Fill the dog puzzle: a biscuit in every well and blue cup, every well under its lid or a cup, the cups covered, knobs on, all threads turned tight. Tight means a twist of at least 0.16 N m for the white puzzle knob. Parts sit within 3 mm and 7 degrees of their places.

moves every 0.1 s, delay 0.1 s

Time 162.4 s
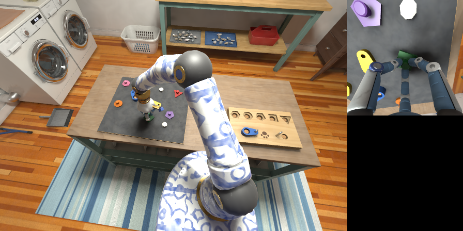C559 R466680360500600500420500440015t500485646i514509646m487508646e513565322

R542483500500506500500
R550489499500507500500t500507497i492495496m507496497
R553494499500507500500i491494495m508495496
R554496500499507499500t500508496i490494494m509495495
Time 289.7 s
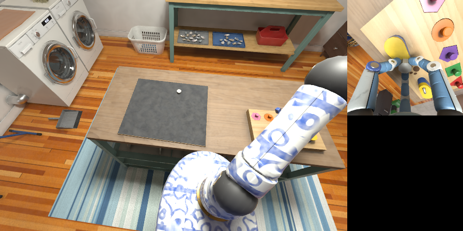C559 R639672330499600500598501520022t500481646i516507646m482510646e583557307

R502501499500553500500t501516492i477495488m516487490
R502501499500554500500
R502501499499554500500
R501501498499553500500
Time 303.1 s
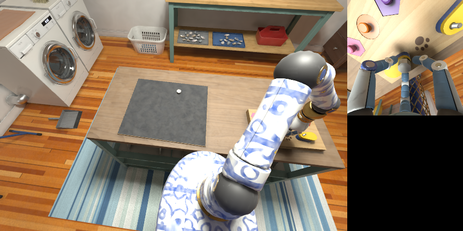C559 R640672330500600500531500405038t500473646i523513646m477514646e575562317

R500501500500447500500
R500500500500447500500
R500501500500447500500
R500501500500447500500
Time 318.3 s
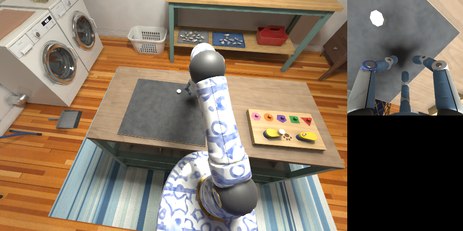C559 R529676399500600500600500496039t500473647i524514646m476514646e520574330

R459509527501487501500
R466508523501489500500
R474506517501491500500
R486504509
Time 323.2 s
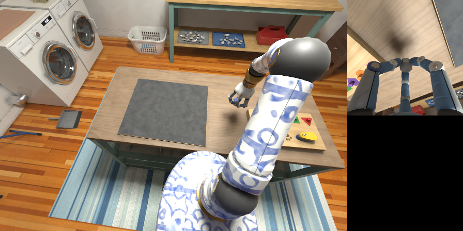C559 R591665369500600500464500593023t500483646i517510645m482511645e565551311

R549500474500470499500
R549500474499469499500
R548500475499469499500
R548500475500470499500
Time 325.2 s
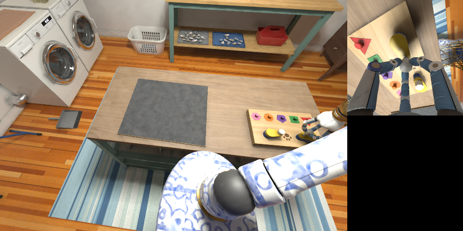C559 R669665327501600500413500450023t500483646i517510645m482511645e611569282

R502509501
R501508500
R500508500
R500508500
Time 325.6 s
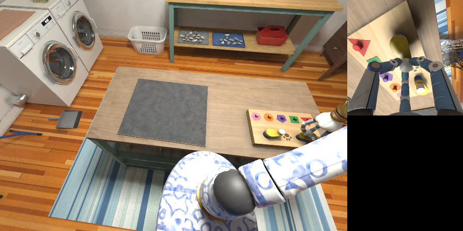C559 R670668328500600500413500450023t500483646i517510645m482511645e611571283

R500507500
R500506500
R500504500
Rm520489489
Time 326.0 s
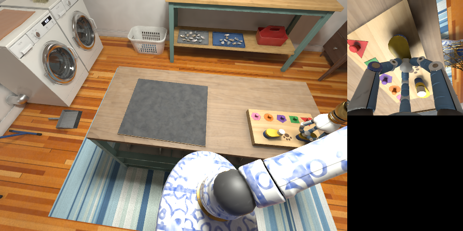C559 R670671328500600500413500450023t500483646i517511645m482511646e612572283

hold
hold
R500502500501522500500
R500502500501544500500
R500502501500552501500
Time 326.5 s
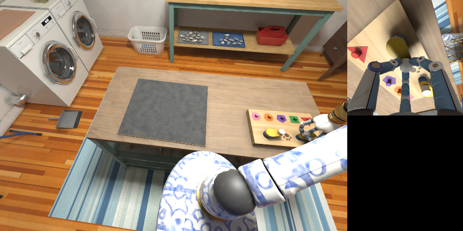C559 R670671328501600500404501471023t500483646i518510645m483512646e612572284

R500502501500553501500
R500502501500553500500
R500502501500553500500i480492490
R500502502501553500500
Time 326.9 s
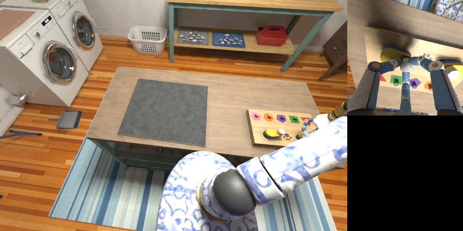C559 R670671327501600499418501557022t500483646i519509645m484512645e608570290

R500502502501553500500i479493490m517487489
R501502503501553500500
R501502503501553501500
R501502503501553500500i478494490m517488490
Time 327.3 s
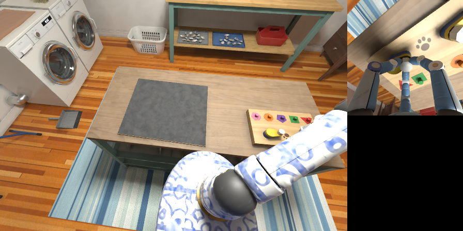C559 R669671327500600499473501596023t500483646i519509645m484511645e606570294

R502502503500553500500
R502502503500553500500
R502502503501553500500
R503502502501553500500i479496490
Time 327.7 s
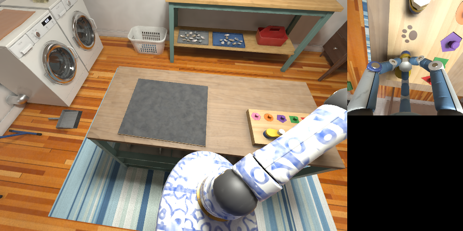C559 R669671327500600499559501581023t500482646i518508645m483510645e603571300

R503502502501553500500
R503502502500553499500
R503503502500553499500
R503502501501553499500
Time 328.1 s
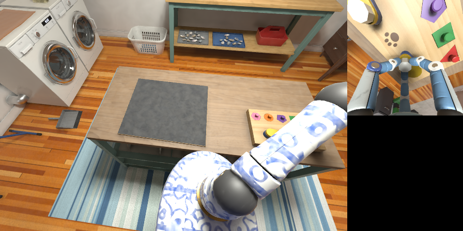C559 R669671328499600499599501514023t500481646i516509645m482508646e601572304

R503502501501553500500t500516492i482495491m520491489
R503502500500553500500
R503502500500553500500
R502502500500553499500
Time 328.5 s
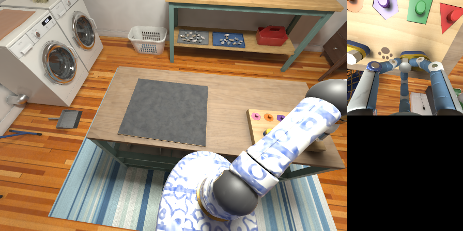C559 R669671328499600500585501447023t500482646i516510645m481509646e599574307

R502502499500553499500i484493492m521492489
R502502499500553500500
R502502499500553500500
R502502499500553500500
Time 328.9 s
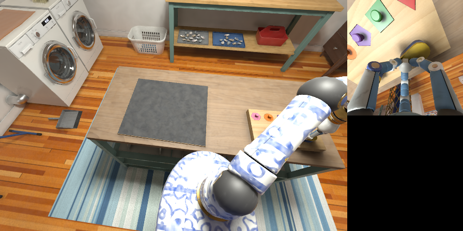C559 R669671328500600500511500401023t500483646i516511645m481510646e596577313

R501502499500553500500i484492491
R501502499500553500500
R501502499500553500500
R500502500500553500500
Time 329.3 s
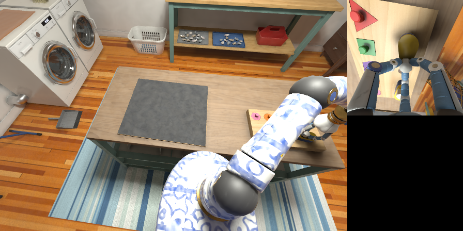C559 R670671328500600500445501417023t500483646i516511645m482511646e594579315

R500502500500549500500
R500502500500531501500t500513494i482491491m520489489
hold
R500502500500501500500
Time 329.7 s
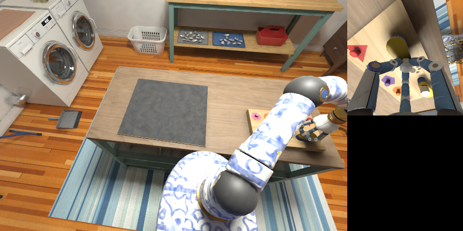C559 R670671328500600500408500460022t500483646i517511645m482511646e593582318

hold
Rt500510495i486493493m515491492
Rt500503499i495498498m506497498
Rt500499500i501500500m500501500
Rt500499500i501501500m499501500
Rt500499500i501501500m499501500
Rt500498500i501501500m498501500
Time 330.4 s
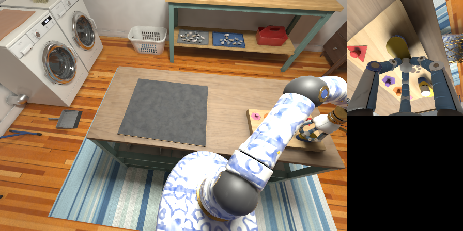C559 R670671328500600500408500460027t500481646i519511646m481512646e593582318

Rt500493500i503502500m496502500
Rt500493500i504502500m496502500
Rm498500500
Ri501500501
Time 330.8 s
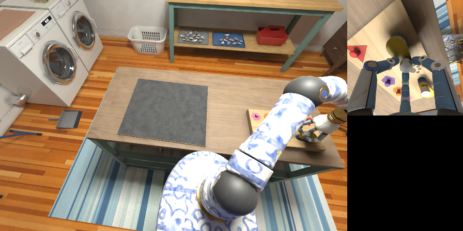C559 R669671328500600500408500460035t500476646i522513646m478514646e593582318

R500501500500497500500i500500501m500499501
R500501500500478500500e500497498
R500501500500457500500t500499500
R500501500500448500500
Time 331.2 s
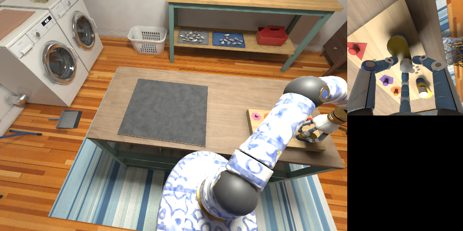C559 R669671328500600500420500440037t500474646i523514647m477513647e594581317

R500501500500447499500
R500500500500447499500
R500500500500447500500
R500501500500447500500
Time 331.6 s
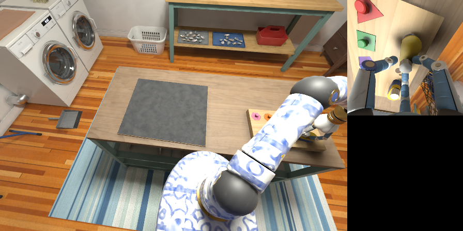C559 R669671328500600500478500402038t500473646i523514647m477513647e595578314

R500501500500447499500
R500501500500447500500
R500501500500447500500
R500501500500447500500
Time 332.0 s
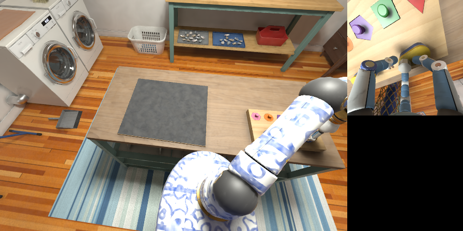C559 R670671328500600500563500423038t500473646i523514647m477513647e598575309

R500500500500447500500
R500500500500447499500
R500501500500446499500
R500501499499447500500
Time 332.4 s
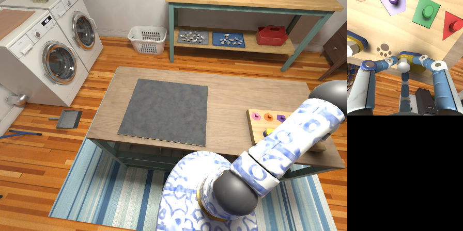C559 R670671328500600500598500482038t500473646i523514647m477513647e600573305

R500501500499447500500e504497492
R500501500500446500500
R500501500500447500500
R500501500500447500500
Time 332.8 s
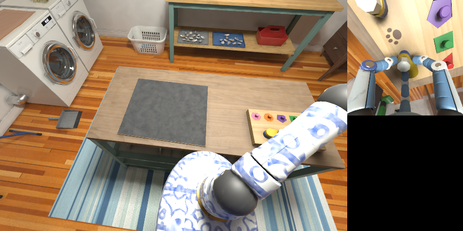C559 R670671328500600500575500566038t500473646i523514647m477513647e603571300

R500501500500447500500
R500501500500447500500
R500501500500447499500
R500501500500447499500
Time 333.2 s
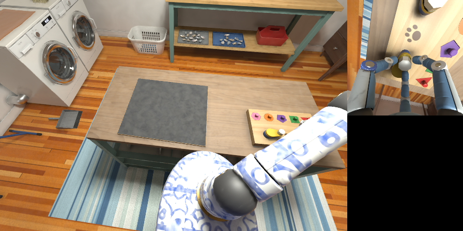C559 R670671328500600500514500599038t500473646i523514647m477513647e605571296

R499500500499447500500
R500500500499447500500
R500501500500447500500
R500501499500447500500
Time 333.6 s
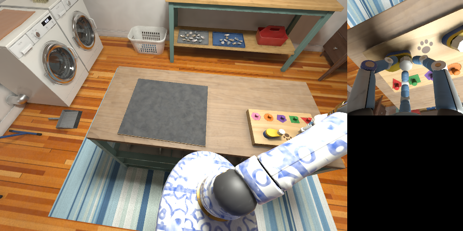C559 R670671328500600499431501572038t500473646i523514647m477513647e609571290

R500501499500447499500
R500501500500446499500
R499501500500446500500
R500501500500447500500
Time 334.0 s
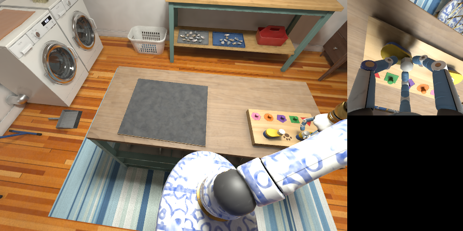C559 R670671328501600500400501499038t500473646i523514647m477513647e611572285

R500502500500451500500
R500501500500470500500
R500501500500489500500
hold
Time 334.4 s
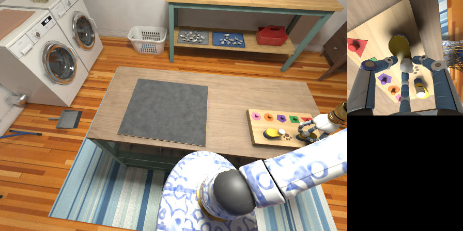C559 R670671328500600500416500445038t500473646i523514647m477513647e613573282

hold
Rt500502501i497498500m503498500
Rt500504501i495497500m505497500
Rt500504500m505497500
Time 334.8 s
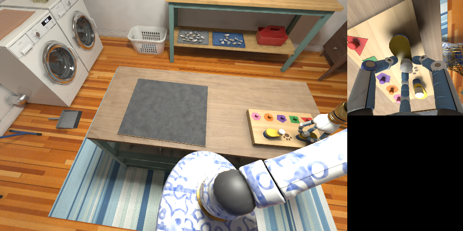C559 R670671328500600500417500445035t500474647i522513647m478512647e613573282

Rt500506500i495497500m505497500
Rt500506500i495497500m501500500
Rt500505500i500500499m500500499
Rt500506500i500500499
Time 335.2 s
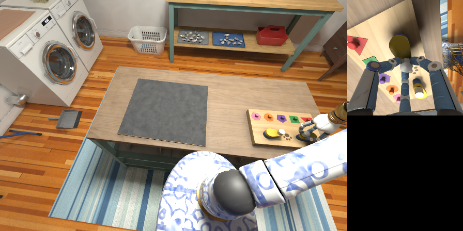C559 R670671328500600500417500445026t500481647i518511648m480511648e613573282

Rt500504498i493496497m508496497
Rt500508495i485491493m516491493
Rt500511494i482489491m518489491
R500501500500504500500i483491492m517491492
R500500500500523500500
R500500500500542500500
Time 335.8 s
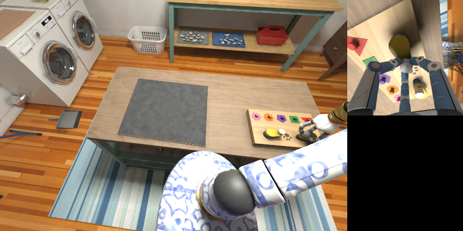C559 R669671328500600500413500451023t500483646i518509647m482511647e612573283

R500501500500551500500i481492491m517490491
R500501501500553500500t500513494i479492490m518488490
R500501501500554500500t500514493i477491488m520487489
R500501501500553500500t500515492i475491487m520486488
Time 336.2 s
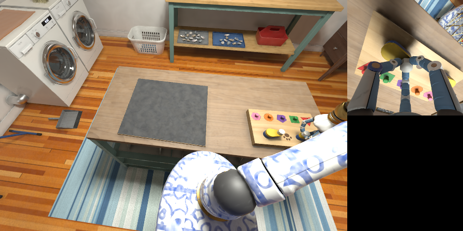C559 R670671327500600500401500515023t500483646i519508647m483511647e610572286

R500501502501553500500i475492487
R500501502501553500500
R500501503500554500500
R501501503500554500500
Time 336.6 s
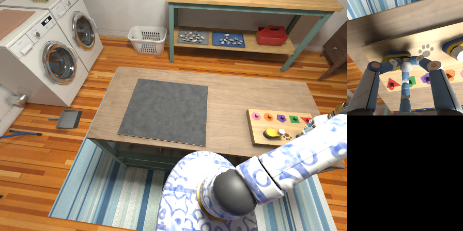C559 R669671327500600500451500587022t500483646i519508647m484511646e607570293

R501501503501553500500
R502501503501553500500i474494487m518487489
R502501503500553500500
R502501503500553500500
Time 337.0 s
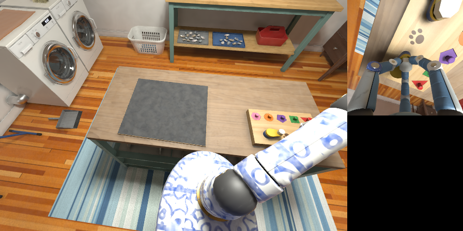C559 R669671327500600499528501596022t500481646i518507647m483509646e605571298

R502501502501554500500i474496488
R503501502501554500500
R503501502500553500500
R503501501500553499500
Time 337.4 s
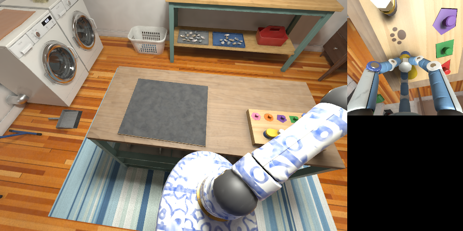C559 R669671328499600500589501546022t500481646i516507646m482507647e602572302

R503501501500554499500t500518492i478495489m522491489
R503501500500554500500
R503502500500553500500
R503502500500553500500
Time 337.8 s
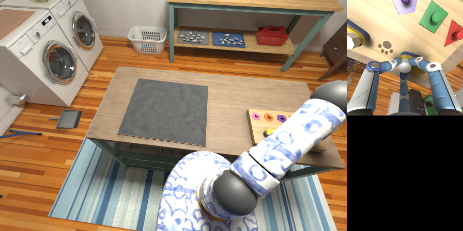C559 R669671328499600500594501467022t500481646i515509646m480507647e599574307

R502502499500553499500i480493489m524492488
R502502499500553499500
R502502499500553500500
R502502499500553500500
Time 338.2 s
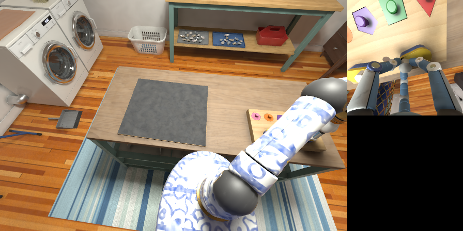C559 R669671328500600500542500409022t500482646i515509647m480508647e597576311

R501502499500554500500
R501502499500554500500t500516492i480491489
R501502499500553500500
R500502499500553500500
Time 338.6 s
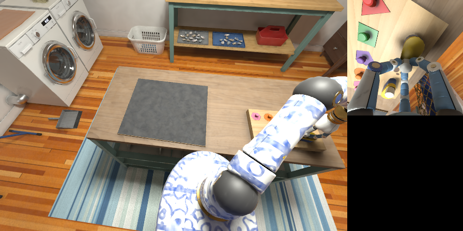C559 R670671328500600500472500404022t500483646i516510647m481509647e596578314

R500502499500553500500
R500502500500550500500i478490488
R500502500500531500500
R499502501500511500500
